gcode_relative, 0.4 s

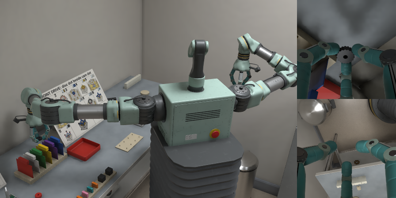R 332 -395 269, 1 0 -100, -1 100 0, 35, tips 0 -25 146, 22 12 146, -22 13 146. L 368 679 71, 1 -1 -100, 87 50 0, 23, tips 0 18 146, 18 -10 147, -17 -10 147. Base. Camera -1058 497 1004, 85 -23 -47, -26 -97 1

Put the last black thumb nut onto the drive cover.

T1 G91 G1 X0.0 Y0.0 Z0.0 A0.0 B0.0 C0.0 S34.9
T2 G91 G1 X-0.8 Y0.9 Z3.0 A0.0 B0.0 C0.0 S8.0
